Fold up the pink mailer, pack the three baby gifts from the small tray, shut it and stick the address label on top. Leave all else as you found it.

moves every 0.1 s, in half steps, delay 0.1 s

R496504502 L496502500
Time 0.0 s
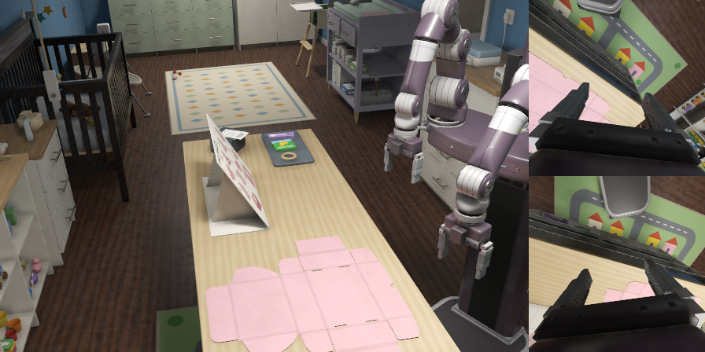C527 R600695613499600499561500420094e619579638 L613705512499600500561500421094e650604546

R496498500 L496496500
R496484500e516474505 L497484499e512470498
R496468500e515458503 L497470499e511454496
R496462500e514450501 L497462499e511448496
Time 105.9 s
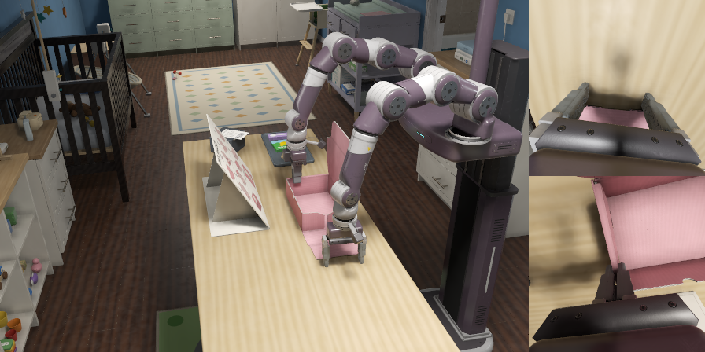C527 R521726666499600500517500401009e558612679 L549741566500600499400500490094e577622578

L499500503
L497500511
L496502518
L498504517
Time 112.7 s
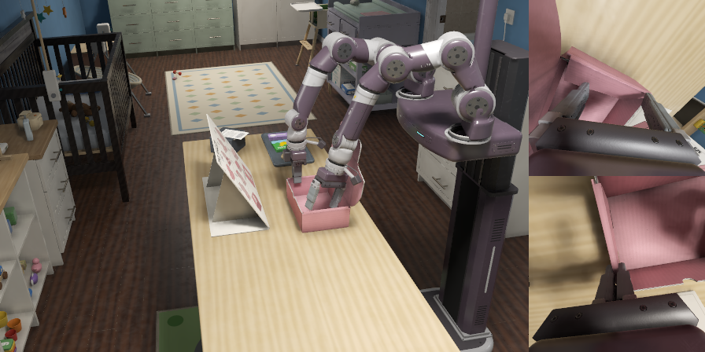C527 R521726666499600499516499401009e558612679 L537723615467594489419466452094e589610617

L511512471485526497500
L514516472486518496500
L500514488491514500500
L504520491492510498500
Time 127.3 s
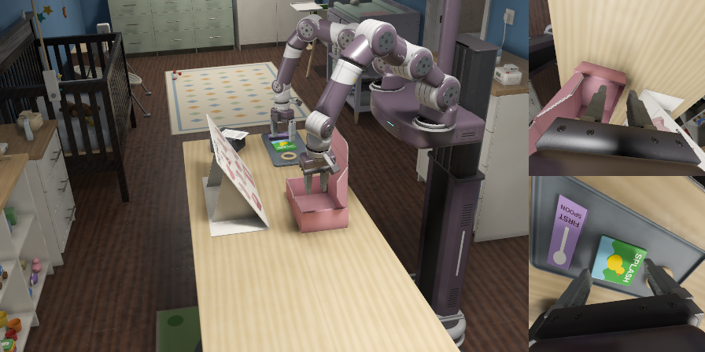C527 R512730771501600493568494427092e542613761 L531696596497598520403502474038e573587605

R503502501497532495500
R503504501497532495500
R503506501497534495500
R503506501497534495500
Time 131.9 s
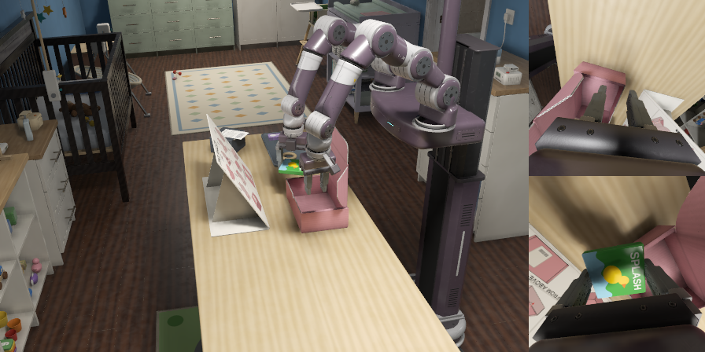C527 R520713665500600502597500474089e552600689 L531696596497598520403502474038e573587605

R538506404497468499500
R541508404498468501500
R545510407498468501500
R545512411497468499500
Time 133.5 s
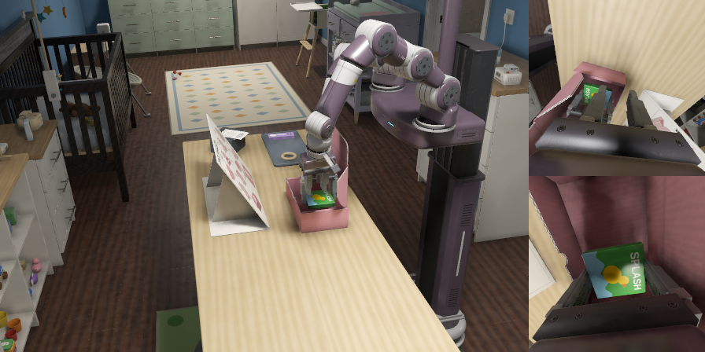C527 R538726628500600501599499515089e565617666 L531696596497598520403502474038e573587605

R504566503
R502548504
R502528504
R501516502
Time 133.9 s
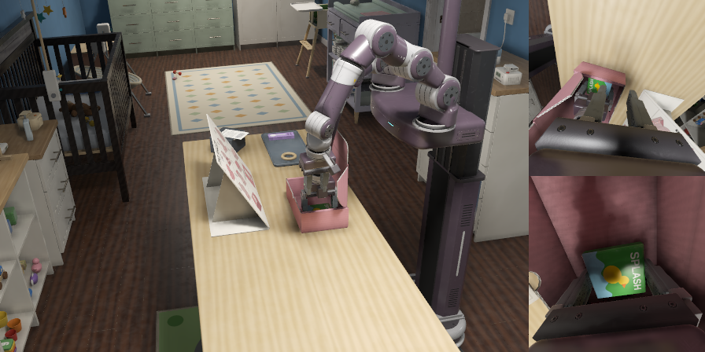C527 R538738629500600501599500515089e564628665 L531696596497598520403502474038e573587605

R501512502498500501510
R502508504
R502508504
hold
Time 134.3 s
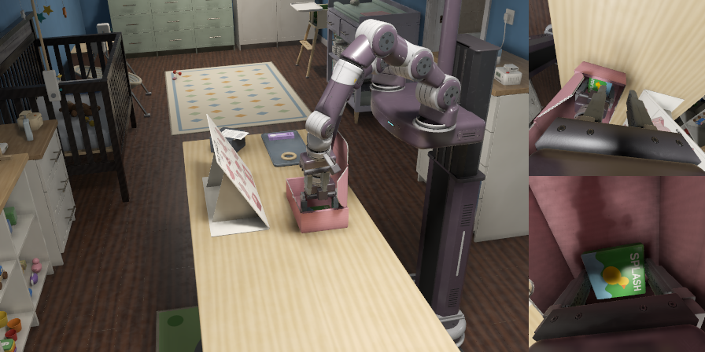C527 R538740629500600500599500515094e564630664 L531696596497598520403502474038e573587605

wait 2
R499480503
R498450501
R498422501
R498406505
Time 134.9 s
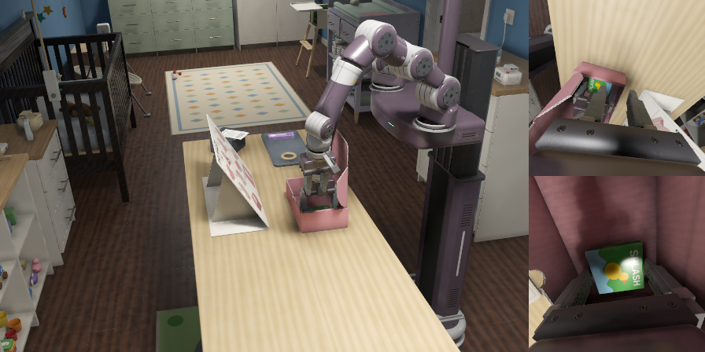C527 R538734628500600500599500515094e564625665 L531696596497598521403502474038e573588605

R496406525
R491422550
R485452577
R483476598
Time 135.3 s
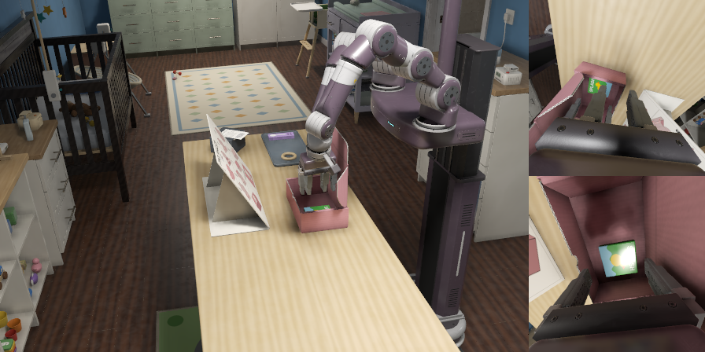C527 R536715634499600499599501516094e565607671 L531696596497598521403502474038e573587605

R484490607
R484494609502500499496
R484496609
R484498609502498499500
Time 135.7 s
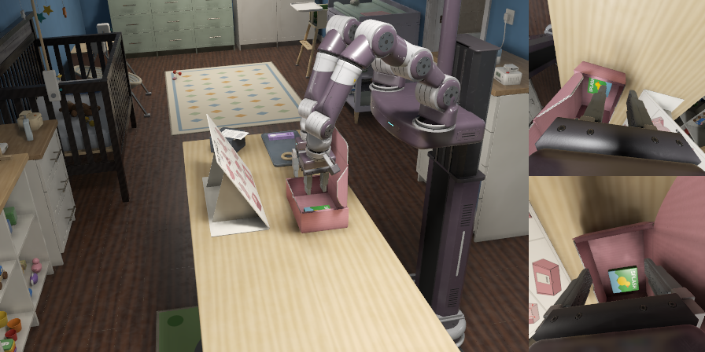C527 R532711656500600499599500516090e561597682 L531696596497598520403502474038e573587605

R484502609
R484504609
R484508609
R484510609502500499497
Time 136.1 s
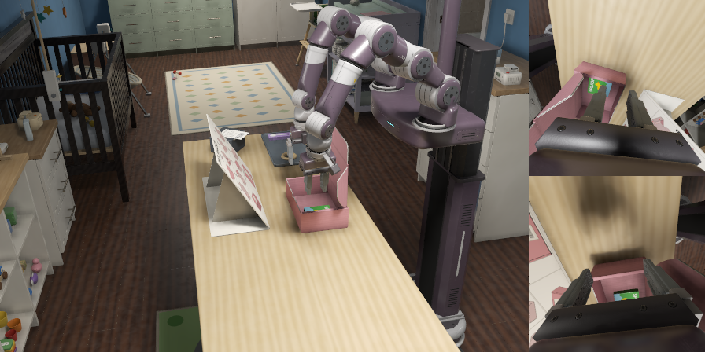C527 R528711679500600499599500517090e555593696 L531696596497598521403502474038e573587605

R484514607
R484518607501498502500
R485520606
R484522604
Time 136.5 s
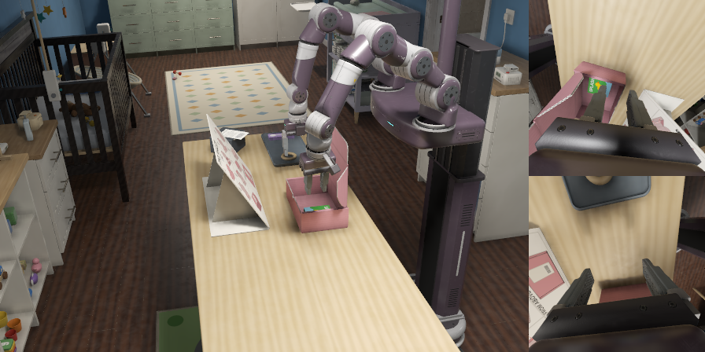C527 R524714703500600499598500517087e549594711 L531696596497598520403502474038e573587605

R484528604
R484530604503500501497
R483534603
R485536597
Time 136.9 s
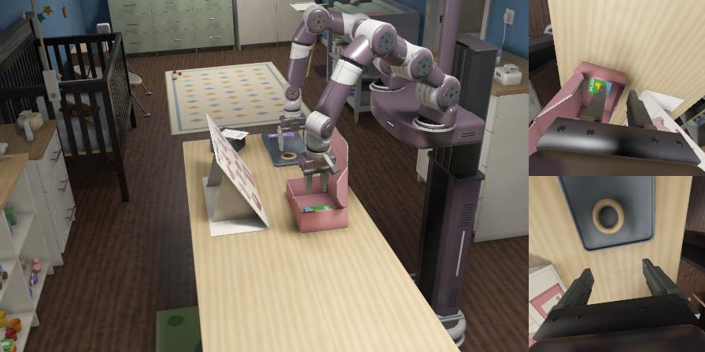C527 R520720725500600500598500518085e544598727 L531696596497598520403502474038e573587605

R488532582
R493524561501498502500
R496512534
hold
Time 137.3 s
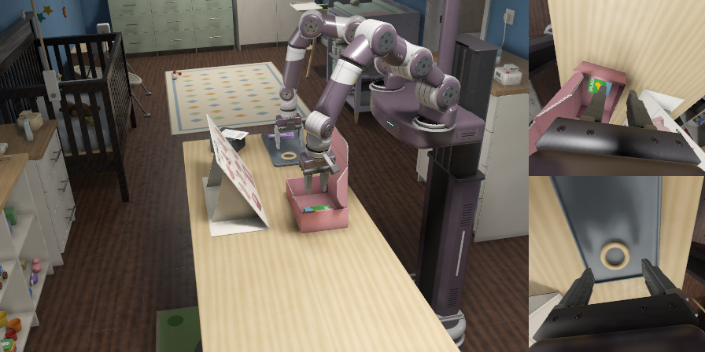C527 R517726743500600499598500518084e541605740 L531696597497598520403502474038e573587605

hold
R502502499
R502504499
R500514500
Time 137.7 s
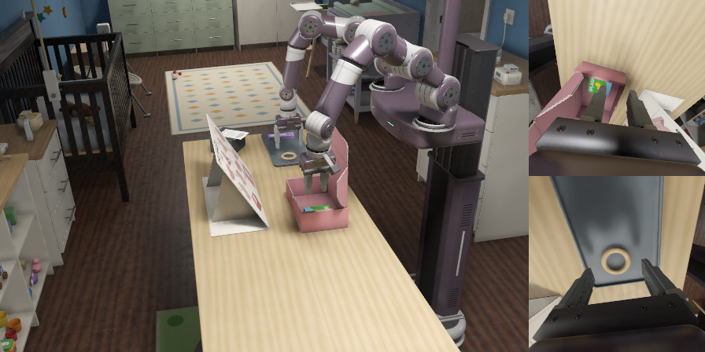C527 R517727744500600500598500519084e541605741 L531696596497598520403502474038e573587605

R500526500
R502534499
R502536499
R504534498
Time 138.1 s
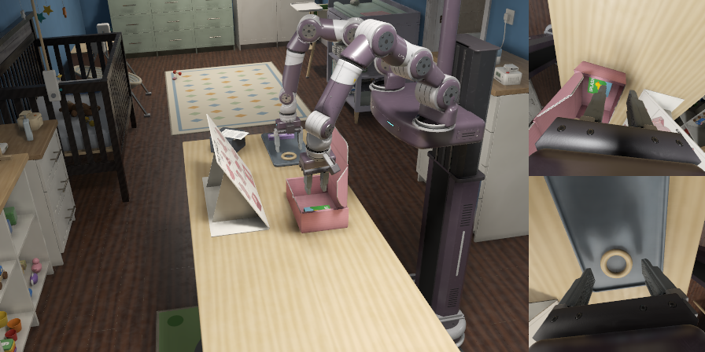C527 R517731744500600500598500518084e540609741 L531696596497598520403502474038e573587605

R502530499
R503524501
R503518501
hold
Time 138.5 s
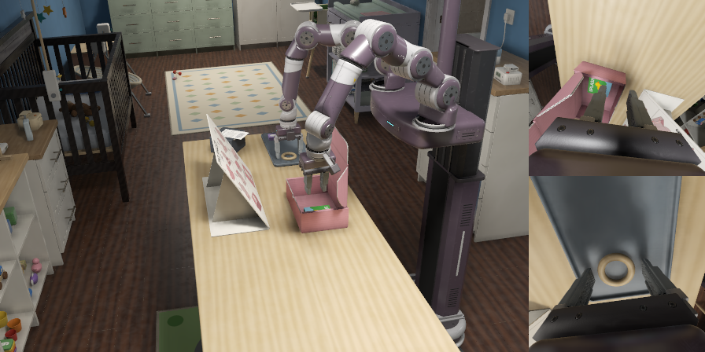C527 R517738744500600500598500518084e538615741 L531696596497598520403502474038e573587605

hold
R503502501500500500475
hold
hold
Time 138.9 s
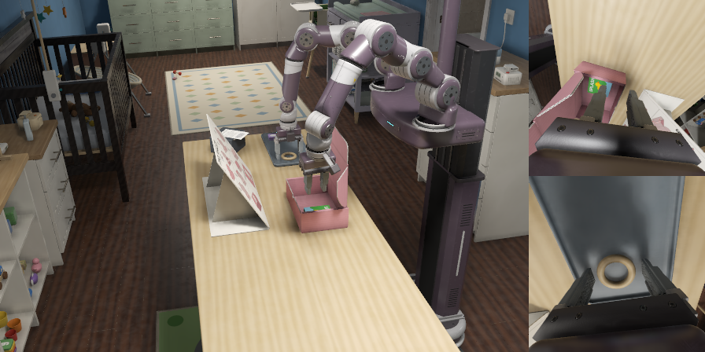C527 R517739744500600500598500518076e538616741 L531696596497598520403502474038e573587605

hold
hold
R502500499500500500494
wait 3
R501476502
R502446499
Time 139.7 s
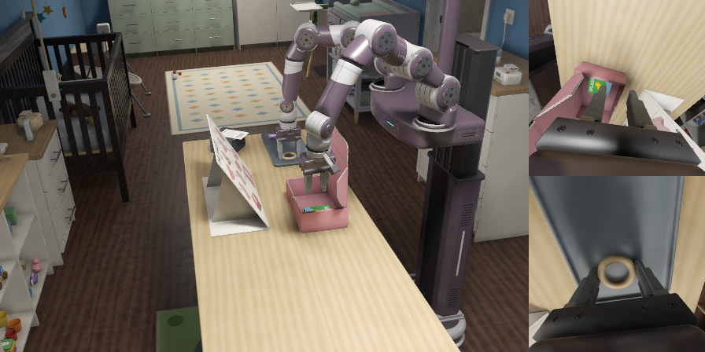C527 R517739744500600500598500518063e538616741 L531696596497598520403502474038e573587605

R503422485
R507412467
R511424441
R516444416501502497500e518442438 Le503498501
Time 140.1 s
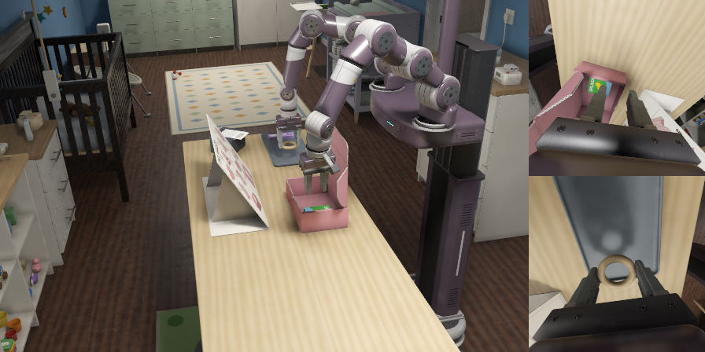C527 R518723740499600500598501518063e543602737 L531696597497598520403502474038e573587605

R516464400
R517480395
R519490394
R520496391
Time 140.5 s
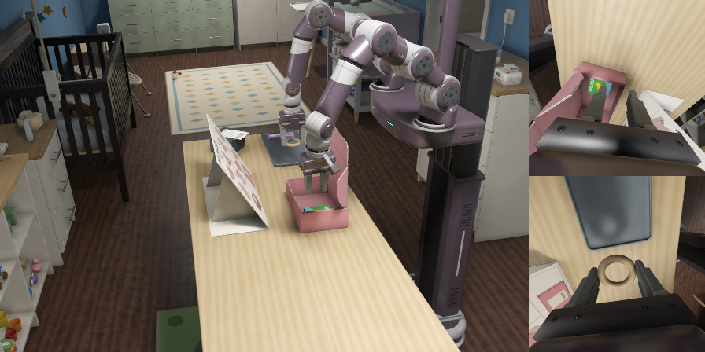C527 R521714720500600502598500517063e546593722 L531696596497598520403502474038e573588605

R520500391498502501500
R518502392
R518502392
R517502390497502499500
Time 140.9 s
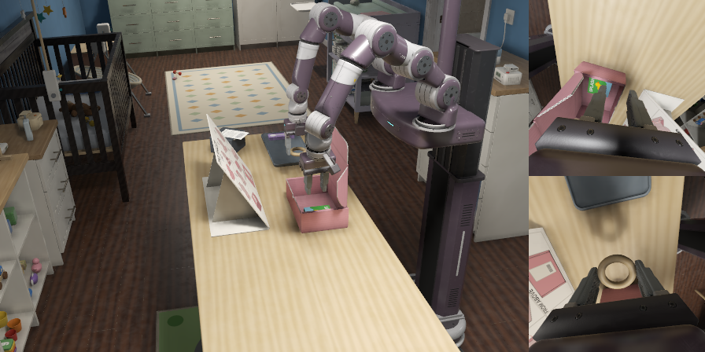C527 R525713696500600502599500516063e550593705 L531696596497598520403502474038e573587605

R517504390
R518508392
R518510392
R518512396
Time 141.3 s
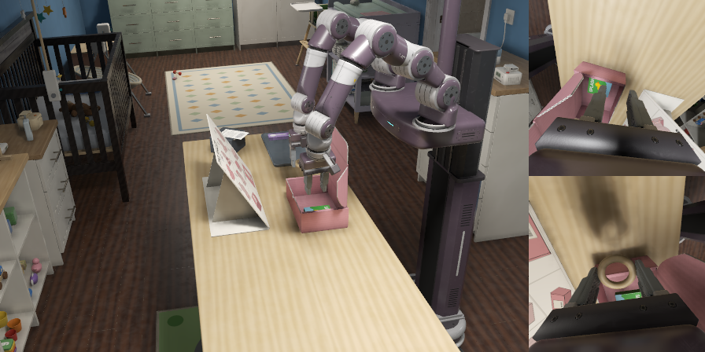C527 R528713671500600501599500516063e555596690 L531696596497598520403502474038e573587605

R516514413
R511512437498502501500
R507508467
R504504491
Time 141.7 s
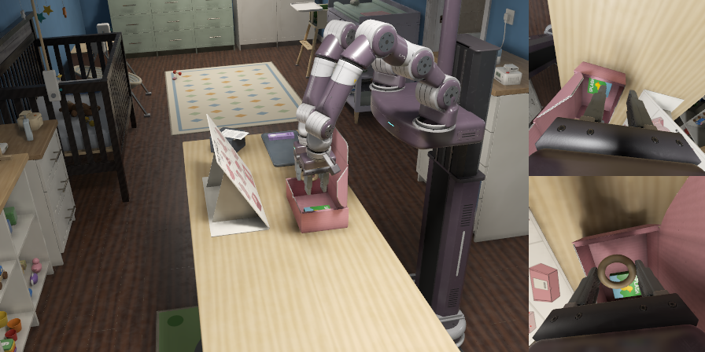C527 R531716652500600501599500515063e560602679 L531696596497598520403502474038e573587605

hold
hold
hold
hold
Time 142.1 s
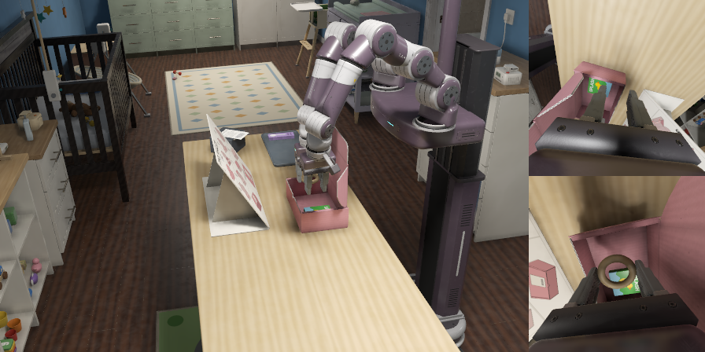C527 R532716651500600501599500515063e560603678 L531696596497598520403502474038e573587605

hold
R500500504
hold
hold
hold
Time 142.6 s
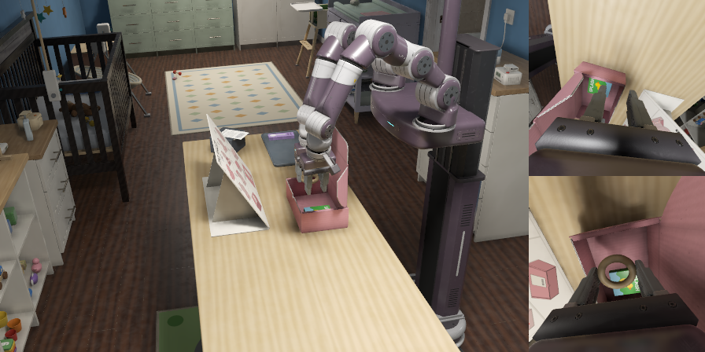C527 R531716651500600501599500515063e560603679 L531696596497598520403502474038e573587605

R507522501500498500500
R513542502500496500500
R511558503
R508566502498498501500
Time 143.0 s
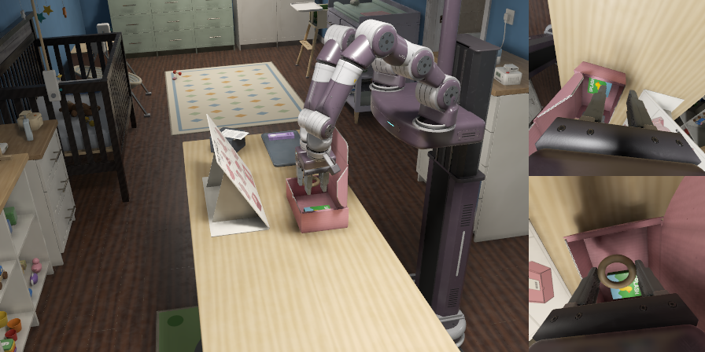C527 R533721651500600501599500516063e559606677 L531696596497598520403502474038e573587605

R504570503
R502568504
R502548504
R501528502
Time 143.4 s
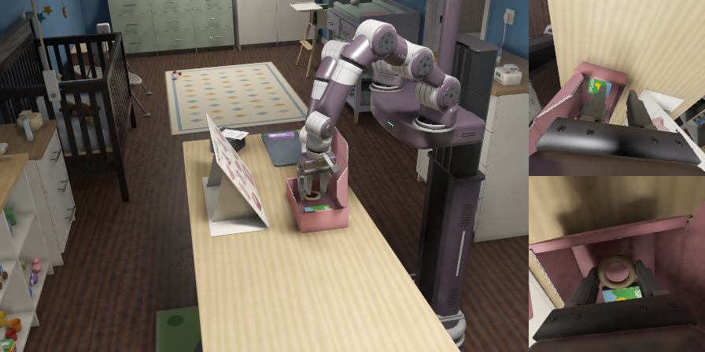C527 R533735651500600501599500517063e557618674 L531696596497598520403502474038e573587605

R501518502
R501512502500500500513
R501506502
hold
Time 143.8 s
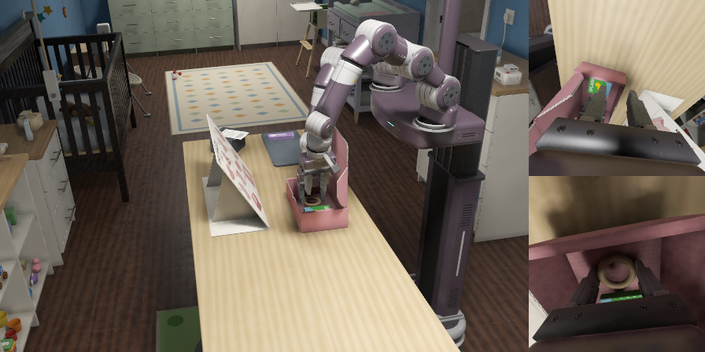C527 R533740651500600501599500517065e556622674 L531696596497598520403502474038e573587605

hold
hold
hold
R501480502
R498450501
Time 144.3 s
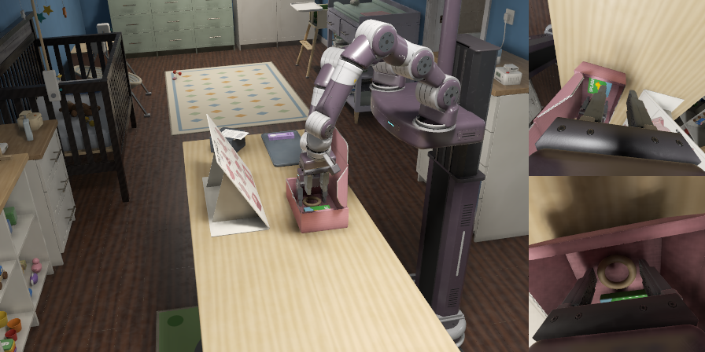C527 R534739651500600501599500517076e556622674 L531696596497598520403502474038e573588605

R498418501
R498402505500502500500
R495410528499510498500
R490428556499518498497
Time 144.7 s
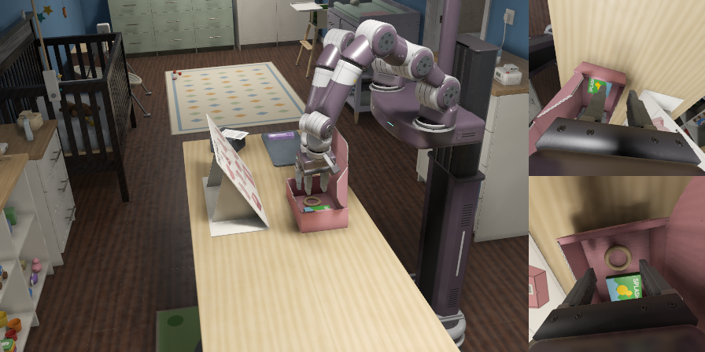C527 R533721652499600500599501516076e559608677 L531696596497598521403502474038e573587605

R486456583502526499500
R483480603502532499500
R484492612502534499500
R485494611502536499497
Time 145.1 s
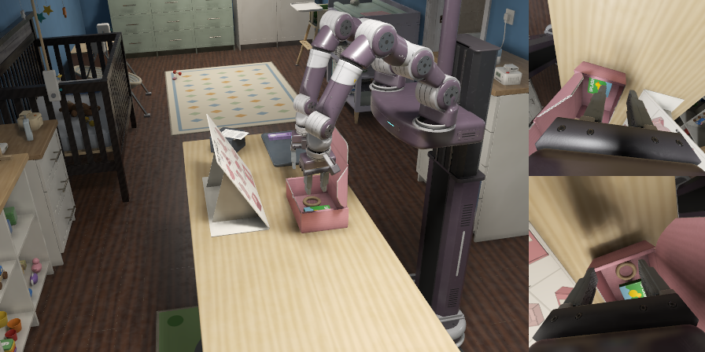C527 R529712671500600499600500495073e557596689 L531696596497598521403502474038e573588605

R487496610502536499500
R485498611503536501500
R485500611503536501500
R486502612502536499497
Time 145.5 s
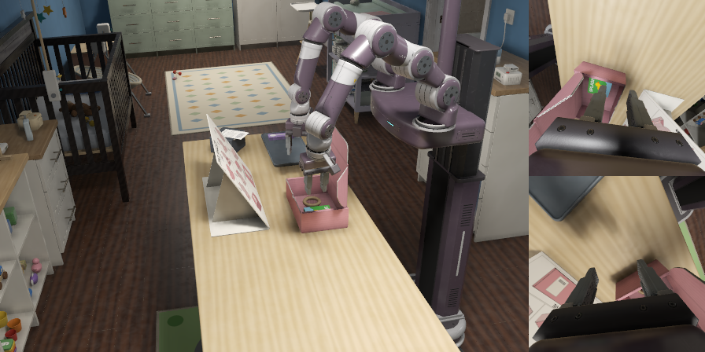C527 R525711694500600499595500468070e552592704 L531696596497598520403502474038e573588605

R484504612502536499500
R485506611503536501500
R485508611503534501500
R485510611502534499496
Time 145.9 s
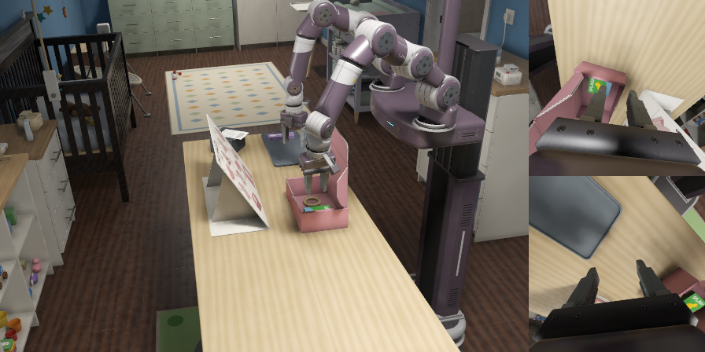C527 R521712719500600499583500444067e549591720 L531696596497598520403502474038e573588605

R485512611502536499500
R484514609503536501500
R484518609503536501500
R484518609503536501497
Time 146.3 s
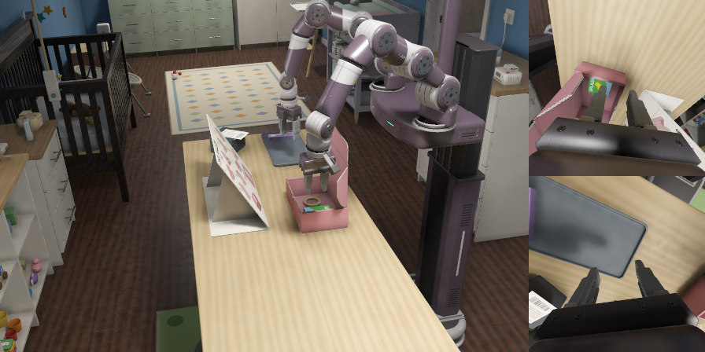C527 R518714742501600499565499424063e546594737 L531696596497598520403502474038e573588605

R484520609503536501500
R486522608503534501500
R486526608503534501500
R485528606503536501497
